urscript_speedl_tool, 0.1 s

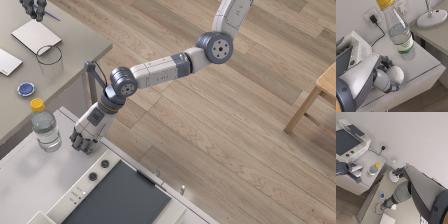R -209 693 723, 0 100 0, -60 0 -80, 96, tips 15 -12 123, 21 106 124, 4 106 125, -13 107 122, -28 104 102. L -146 1020 548, -12 99 9, 64 1 77, 55, tips 16 -11 125, 22 -81 125, 4 -81 125, -12 -75 122, -27 -85 109. Camera 1077, 7 85 53, 100 -8 0

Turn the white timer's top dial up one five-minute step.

speedl(in_tool([0.000, 0.000, 0.000, 0.00, 0.00, 0.00]), a=5) # right
rq_move(0) # right
set_thumb([0.000, 0.000, 0.000]) # right
set_index([0.000, 0.000, 0.000]) # right
set_middle([0.000, 0.000, 0.000]) # right
set_ring([0.000, 0.000, 0.000]) # right
set_little([0.000, 0.000, 0.000]) # right
speedl(in_tool([0.002, 0.005, -0.009, 0.00, 0.00, 0.00]), a=5) # left
rq_move(147) # left
set_thumb([-0.002, 0.105, 0.015]) # left
set_index([0.003, -0.067, 0.014]) # left
set_middle([-0.002, -0.036, 0.007]) # left
set_ring([0.000, 0.000, 0.000]) # left
set_little([0.000, 0.011, 0.000]) # left
